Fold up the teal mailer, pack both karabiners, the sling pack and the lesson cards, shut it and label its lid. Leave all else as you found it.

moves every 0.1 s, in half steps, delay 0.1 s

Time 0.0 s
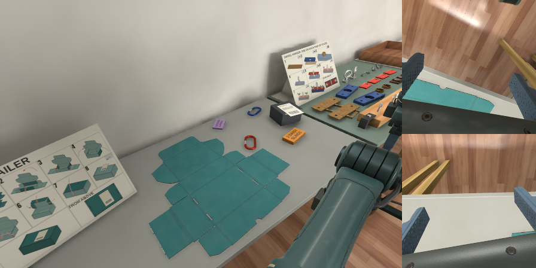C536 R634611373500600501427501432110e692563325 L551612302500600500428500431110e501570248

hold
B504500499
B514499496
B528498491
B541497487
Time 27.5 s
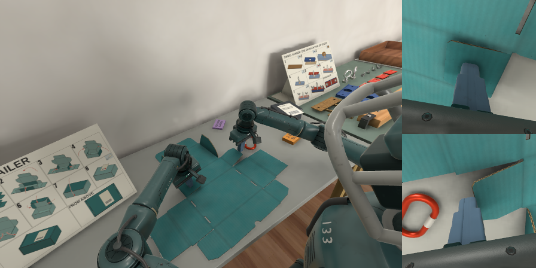C536 R527648422491598515419502441000e600620398 L472656381505596526421520443000e452602295

R480474487491498511500
R477478484490498512500
R473484483489498514500
R468494479489500514500
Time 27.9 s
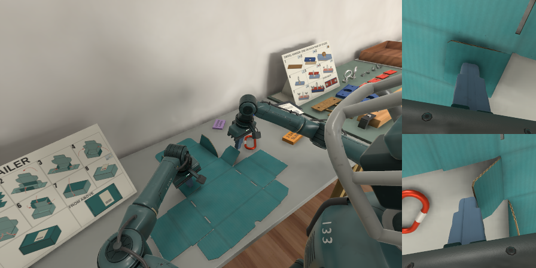C536 R524643420484598510420493440000e599620398 L472656381505596526421520443000e452602295

R466504475490500512500
R463510473492500509500
R462516474495500506500
R462522474497500503500
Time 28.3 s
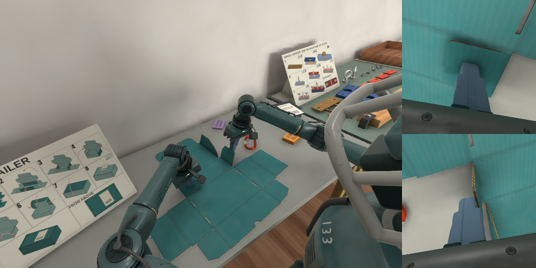C536 R517643414475597503422482440000e596622397 L472656381505596526421520443000e452602295

R464526474497498503500
R468530477
R472534480
R477536484
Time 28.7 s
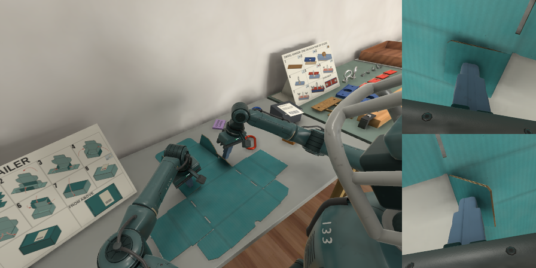C536 R509648408473596501423479440000e590625394 L472656381506596526421520443000e452602295

R485534490
R491528495
R494522498
R497514497
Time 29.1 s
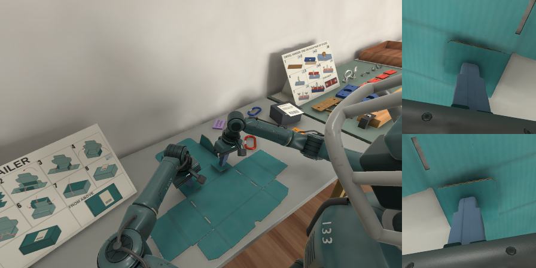C536 R506654406473596501423479440000e589628393 L472656381506596526421520443000e452602295

R498508499
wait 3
L503510503
R502498501 L502502501
R503488503 L498492499
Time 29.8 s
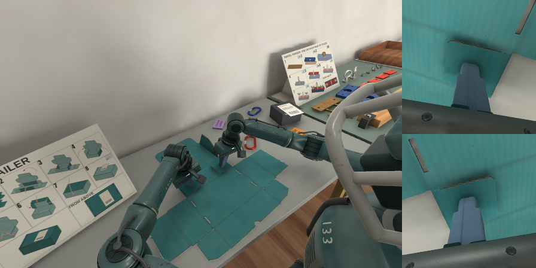C536 R506655406473596502423480440000e589628392 L472656381505596526421520443000e452602295

R509474508 L492478494
R517464514 L483464486
R527462521501500498500 L472462480499500502500
R536464526503500497500 L464464474497500503500
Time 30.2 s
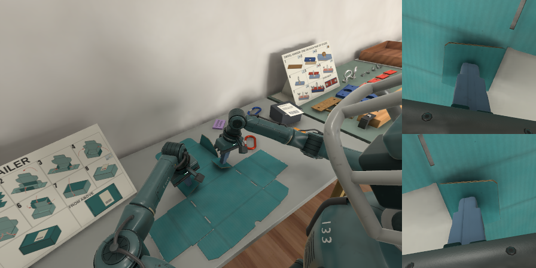C536 R508650408473596501423479440000e591625394 L469650379506596526421520443000e450599292

R544470528505502494500 L462470464495500506500
R555476521508502491500e536478516 L465474454492500509500
R567486497504500488500e556470519 L486488435489500507500e484480456
R579496469500500487500e573464520 L508498417488498506500
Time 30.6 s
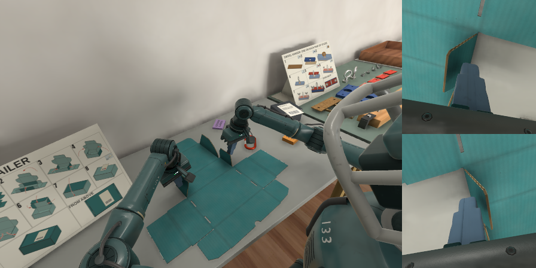C536 R519643413478597505421486440000e599620398 L462645371501598522420514442000e447596284

R584504450498500486500e579462517 L525504405488498503500
R586508441498500486500e578464511 L532506403486500502500
R587508439496500486500e573474505 L533508401486500502500
R589506438496500486500e571474501 L535508399486500502500
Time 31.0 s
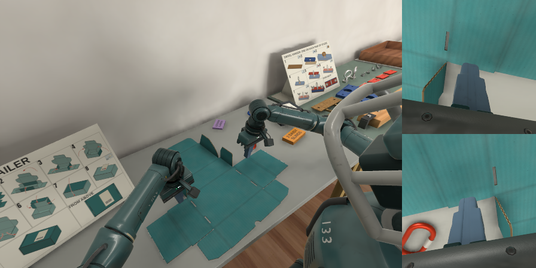C536 R536644402488599505420493440000e616613400 L468645351499599513420507441000e444594272

R587506439497500485500e564476497 L535508399486500502500
R587506439497500485500e559484494 L535508399484500500500
R583510441496500486500e556494491 L532510405486500502500
R574518446497500488500 L529518416486500502500
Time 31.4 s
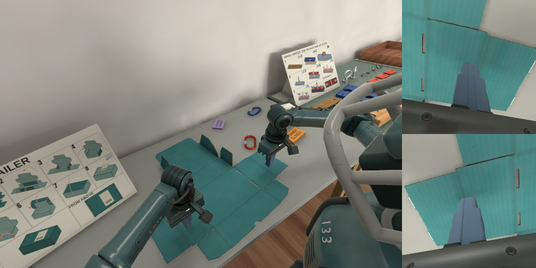C536 R553645391496600503420499440000e626610399 L474646332498600505420501440000e442594263

R550534463 L522534444
R525546482498500496500 L511548470
R509540495 L503542490
R503526497 L501524498
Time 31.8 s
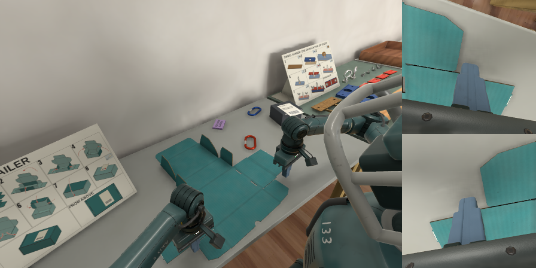C536 R564652383502600502420503441000e634611397 L479653319497600499420497440000e442597256

L499508502
R500504500
L500502500
hold
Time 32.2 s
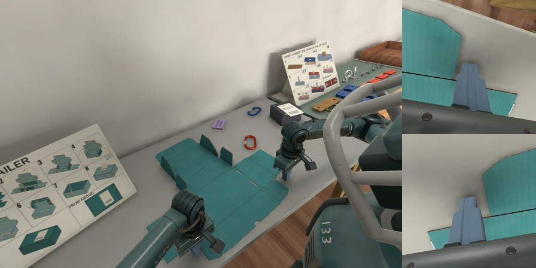C536 R564655382503600502420503440000e635613397 L479656319497600499420497440000e442598256

hold
R500504500 L500504500
R498510499 L500508500
R498512499 L500512500
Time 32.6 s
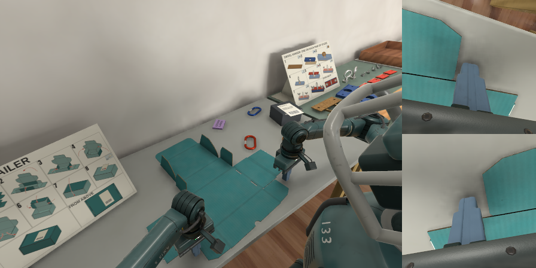C536 R564655382503600502420503441000e635613397 L479657319497600499420497440000e442599256

R500512500 L499512502
R500510500 L502510501
R500498500 L500500500
hold
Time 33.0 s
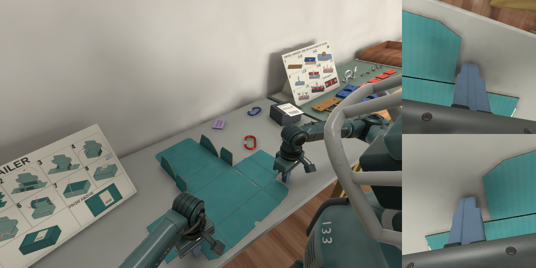C536 R564658382502600502420503441000e635614397 L479658319497600499420497440000e442599256

hold
hold
hold
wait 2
R500506500
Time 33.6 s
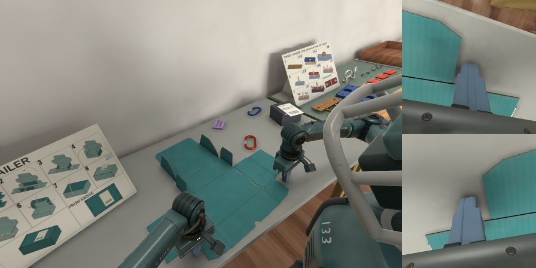C536 R564657382503600502420503441000e635614397 L479658319497600499420497440000e442599256

R500510500
hold
R500500500
hold
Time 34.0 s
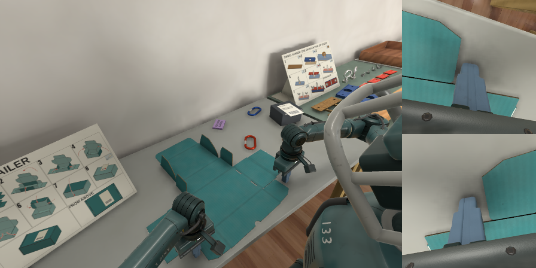C536 R564658382502600502420503440000e635614397 L479658319497600499420497440000e442599256

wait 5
R499500502 L503500500
R497498500 L504498501
R494498498 L506498502
R492500494 L509500505
